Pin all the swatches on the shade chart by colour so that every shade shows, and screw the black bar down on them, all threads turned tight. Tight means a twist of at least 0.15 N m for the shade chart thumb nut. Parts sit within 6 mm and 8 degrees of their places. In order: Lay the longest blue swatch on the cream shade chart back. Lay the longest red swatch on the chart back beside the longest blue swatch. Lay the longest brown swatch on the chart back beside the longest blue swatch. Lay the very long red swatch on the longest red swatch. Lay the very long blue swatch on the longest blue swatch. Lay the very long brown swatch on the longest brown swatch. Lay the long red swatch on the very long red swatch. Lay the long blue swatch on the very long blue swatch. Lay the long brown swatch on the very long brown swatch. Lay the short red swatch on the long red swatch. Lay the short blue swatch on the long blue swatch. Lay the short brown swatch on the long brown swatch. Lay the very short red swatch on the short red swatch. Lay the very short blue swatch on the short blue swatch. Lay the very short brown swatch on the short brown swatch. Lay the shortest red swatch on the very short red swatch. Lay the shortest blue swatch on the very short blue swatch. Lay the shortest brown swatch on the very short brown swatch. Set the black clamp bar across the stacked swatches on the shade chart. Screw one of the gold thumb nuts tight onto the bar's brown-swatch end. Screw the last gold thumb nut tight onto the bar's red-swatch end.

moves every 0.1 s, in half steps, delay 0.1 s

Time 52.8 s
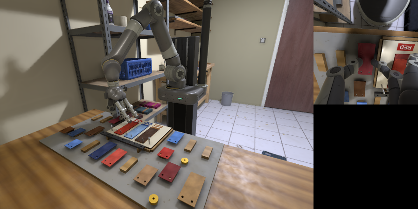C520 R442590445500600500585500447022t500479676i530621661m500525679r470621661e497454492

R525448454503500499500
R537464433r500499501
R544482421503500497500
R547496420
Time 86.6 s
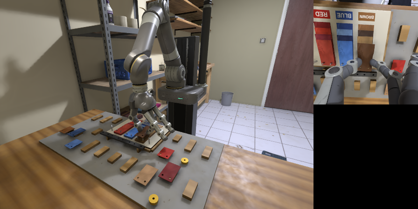C520 R485585395502600503585500447021t500477676i530622659m500522678r470622660e505458470

R500510504
R500510504
R499508502
R498510499
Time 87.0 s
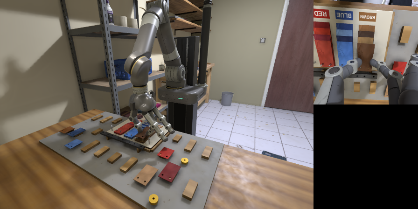C520 R485586396502600503585500448021t500477676i530622659m500522678r470622660e504459470

R501510498
R500510500
R500510500
hold
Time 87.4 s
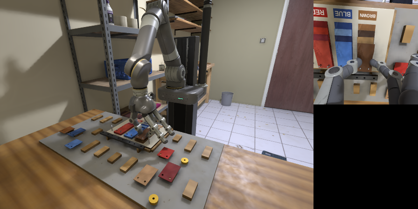C520 R484589395502600503585500448021t500477676i530622659m500522678r470622660e504459469

hold
hold
Rt500501500m500498499r500501499
R500498500t500497500i500501499m500501500r500502498
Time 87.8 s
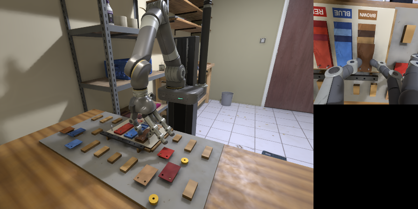C520 R484589395502600503585500448021t500477676i530622659m500522678r470622660e504460469

R500494500t500494500i500502498m500505500r500503497
R500490500t500493500i500502498m500506500r500504496
R500480500i500503497
R503468493r500505496
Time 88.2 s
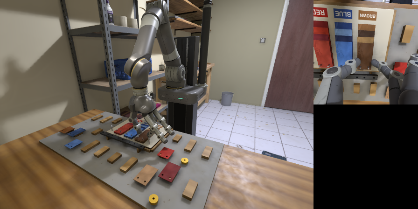C520 R485587395502600503585500448031t500472676i530622660m500527678r470621660e504459469

R517464468i500504496
R532468440r500503497
R543480420499500502500
R545490415
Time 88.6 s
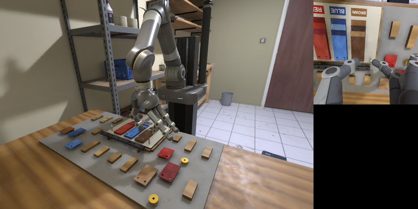C520 R489580386502600503585500448035t500470676i530622659m500528678r470625657e506459468

R547496411497500501500
R545500411
R544502412497500501500
R546504413
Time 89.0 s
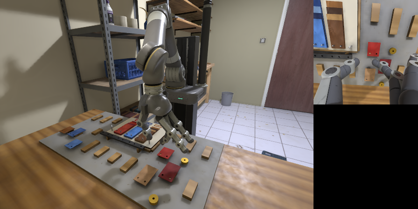C520 R499580367501600503585500448035t500470676i530622659m500528678r470625657e507467456

R545512415496500500500
R540522421
R527534444497500501500
R517542468
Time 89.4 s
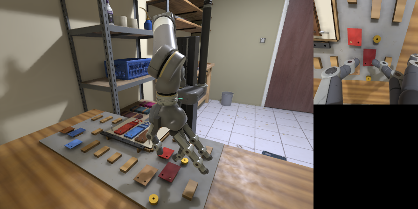C520 R509583349501600501585500447035t500470676i530622659m500528678r470625656e511478442

R507536485497500501500
R502526496
R500512500
hold
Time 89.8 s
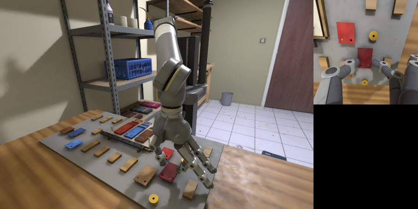C520 R510590346500600501585500447035t500470676i530622659m500528678r470625656e512484437

hold
R499506502
R499510502t500505500i500503497m500495500
R500512500m500494500
R500510500t500505500m500494500
